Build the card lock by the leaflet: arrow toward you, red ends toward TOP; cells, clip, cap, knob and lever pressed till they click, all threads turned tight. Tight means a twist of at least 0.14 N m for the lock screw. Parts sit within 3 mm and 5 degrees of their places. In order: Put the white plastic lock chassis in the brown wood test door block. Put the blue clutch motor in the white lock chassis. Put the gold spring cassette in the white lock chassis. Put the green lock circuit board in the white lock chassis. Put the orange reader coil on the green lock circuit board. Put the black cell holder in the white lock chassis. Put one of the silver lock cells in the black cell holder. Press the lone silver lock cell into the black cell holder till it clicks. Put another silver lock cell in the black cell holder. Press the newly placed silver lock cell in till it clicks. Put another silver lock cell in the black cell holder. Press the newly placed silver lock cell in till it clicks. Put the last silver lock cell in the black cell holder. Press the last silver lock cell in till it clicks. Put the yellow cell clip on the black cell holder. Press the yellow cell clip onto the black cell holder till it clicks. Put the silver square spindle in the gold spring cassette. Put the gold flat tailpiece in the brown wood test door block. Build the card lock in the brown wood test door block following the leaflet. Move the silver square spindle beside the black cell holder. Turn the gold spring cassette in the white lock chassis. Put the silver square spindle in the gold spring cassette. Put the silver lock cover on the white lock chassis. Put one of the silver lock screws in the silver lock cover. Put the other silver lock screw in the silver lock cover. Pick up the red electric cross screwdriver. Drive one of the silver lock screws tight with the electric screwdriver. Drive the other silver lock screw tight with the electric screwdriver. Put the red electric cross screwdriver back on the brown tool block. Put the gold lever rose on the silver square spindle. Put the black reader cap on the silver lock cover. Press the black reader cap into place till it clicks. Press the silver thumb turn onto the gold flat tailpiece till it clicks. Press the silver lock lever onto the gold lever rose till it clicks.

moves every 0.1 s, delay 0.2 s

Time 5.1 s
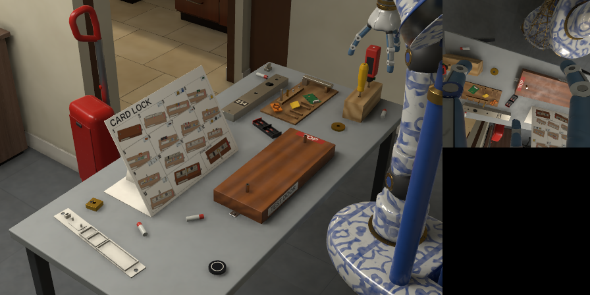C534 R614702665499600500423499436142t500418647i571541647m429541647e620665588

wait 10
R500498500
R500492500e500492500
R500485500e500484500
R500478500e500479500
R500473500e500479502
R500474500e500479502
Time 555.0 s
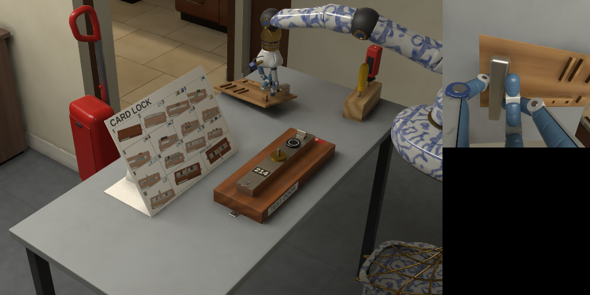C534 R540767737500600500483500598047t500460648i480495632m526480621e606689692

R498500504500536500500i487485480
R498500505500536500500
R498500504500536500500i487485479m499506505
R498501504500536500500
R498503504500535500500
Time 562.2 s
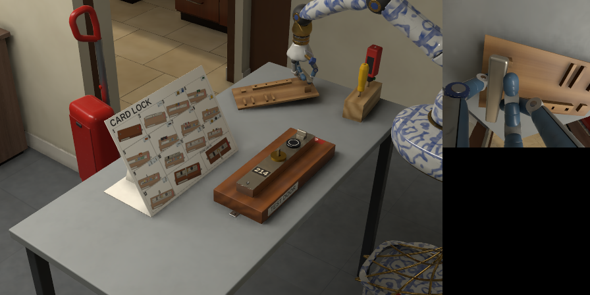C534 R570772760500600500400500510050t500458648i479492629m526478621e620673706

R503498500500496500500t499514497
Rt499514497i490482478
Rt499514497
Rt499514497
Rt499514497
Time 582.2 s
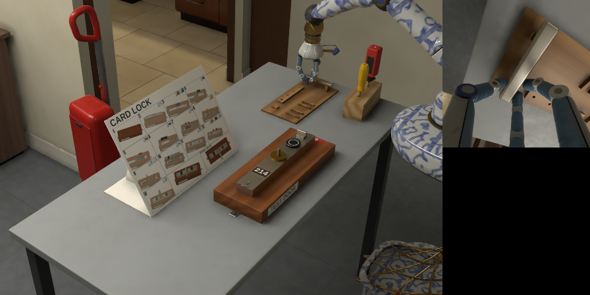C534 R582780778499600499437499423019t500474647i515508645m493507647e630678723

R500498499t500516493i493494496m512487490
R500497499i494494496
R500495499m511486491
R500494500
R500492500
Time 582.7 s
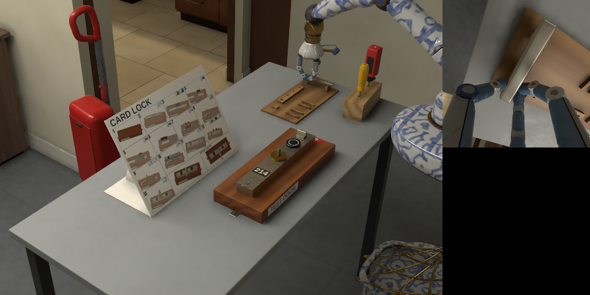C534 R583779778499600499437499423013t500475646i510507643m497507645e630677723

R500489500i494493496m509485491
R500488500
R500487500
R500488500
R500489500m508484491
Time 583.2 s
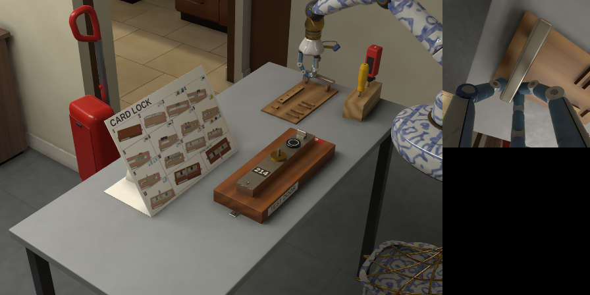C534 R582774778499600499437499423013t500475646i510506643m498506645e631675722

R500490500
R501492500
R501495500
Ri495493496m507483491
hold
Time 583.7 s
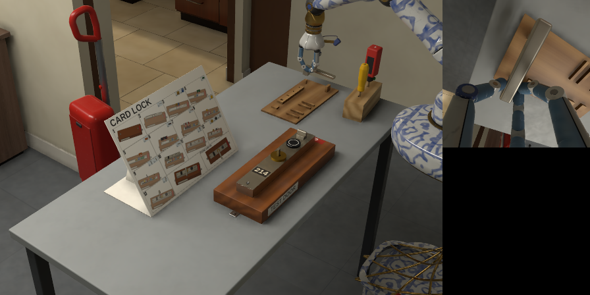C534 R582770778499600499437499423013t500475646i510506643m498506645e632673721

hold
R499489495
R497479489
R494478477500500499500t500517493i496494497m506483492
R491484467
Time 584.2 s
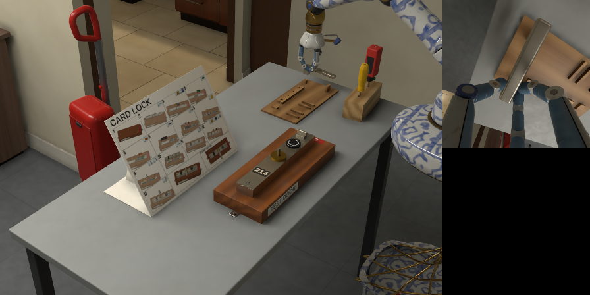C534 R582767777499600499437499423013t500474647i510505643m498506645e632671720

R490489461500501498500
R490491460e495485475
R489493461
R489495461500500499500
R489496460500500498500
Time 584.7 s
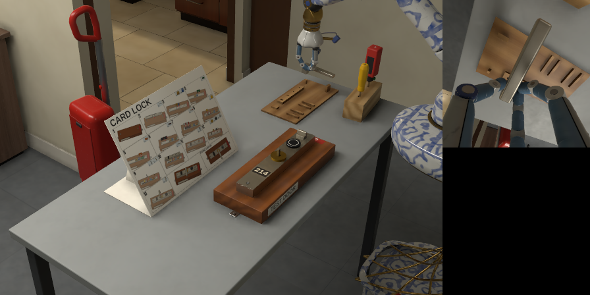C534 R577760759501600500436500423013t500474647i510505643m497506645e631662708

R489495459
R489495459499501499500
R489495460499501499500t500518492i497494497m505483492
R489495461
R489495460500500498500
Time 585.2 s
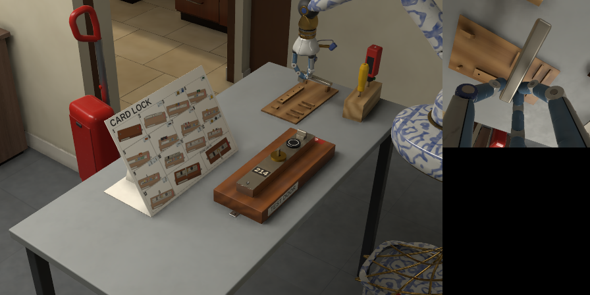C534 R571758738502600500435501424013t500474647i510505643m497506645e630657697

R490495460
R489495460500501499500
R489495460500501499500i498493498
R489496460
R489495460499500499500
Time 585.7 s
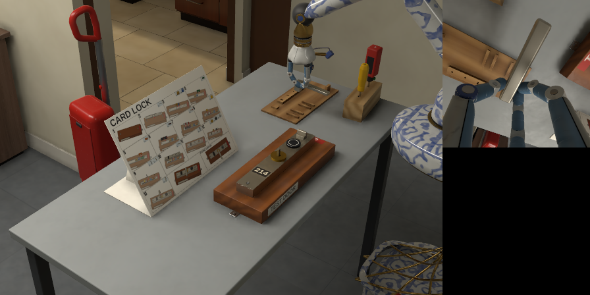C534 R566756717504600500434503425013t500474647i511505643m497506645e629655688

R490495460499500499500e495501481
R490495460500501499500
R489495459500501499500
R489495461500500499500
R489496461500500498500m504484493
